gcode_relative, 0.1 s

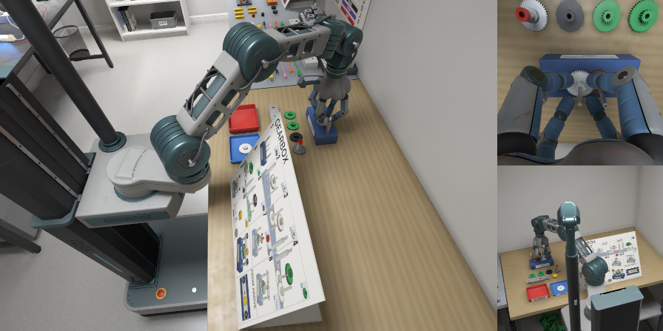R 658 187 934, 0 0 -100, 70 71 0, 32, tips 0 -25 157, 25 0 158, 0 25 157, -25 0 157. Base. Camera 372 -467 1553, 1 61 -80, 99 -9 -5

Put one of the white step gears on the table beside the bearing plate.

G91 G1 X0.8 Y0.0 Z-3.3
